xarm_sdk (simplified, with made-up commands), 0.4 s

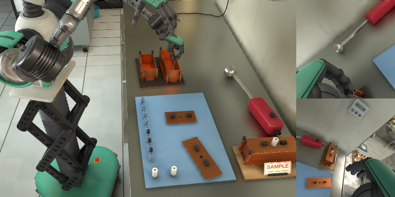R 479 -131 578, 0 0 -100, 100 0 0, 96, tips 15 -12 123, 21 106 124, 4 106 125, -13 107 122, -28 104 102. L 529 279 188, 0 0 -100, -95 -30 1, 4, tips 15 -38 124, 24 -56 125, 6 -57 125, -10 -43 56, -22 -41 51. Base. Camera 596 -900 990, -12 72 -68, 98 18 1
right.set_servo_cartesian([479.4, -130.5, 577.9, -179.9, 0.0, 90.0])
right.set_gripper_position(850)
right.move_thumb(14.9, -12.0, 123.1)
right.move_index(21.1, 105.6, 124.2)
right.move_middle(3.9, 106.3, 125.3)
right.move_ring(-12.5, 106.7, 121.6)
right.move_little(-28.1, 104.4, 102.2)
left.set_servo_cartesian([529.5, 279.4, 188.1, 179.7, -0.1, -72.7])
left.set_gripper_position(32)
left.move_thumb(15.4, -37.9, 124.1)
left.move_index(23.6, -55.9, 124.7)
left.move_middle(6.4, -57.2, 125.3)
left.move_ring(-10.0, -43.4, 55.7)
left.move_little(-21.7, -41.4, 50.9)
base.move(0.0, 0.0, 0.0)

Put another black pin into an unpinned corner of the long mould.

right.set_servo_cartesian([479.7, -130.8, 577.7, -179.9, 0.0, 90.0])
left.set_servo_cartesian([540.8, 333.2, 175.4, 180.2, -0.2, -72.1])
left.set_gripper_position(0)
left.move_thumb(16.4, -49.4, 120.1)
left.move_index(22.3, -51.2, 123.2)
left.move_middle(5.9, -49.9, 122.0)
left.move_ring(-10.4, -43.0, 55.9)
left.move_little(-20.9, -40.6, 51.4)
base.move(-0.1, 0.2, 0.0)
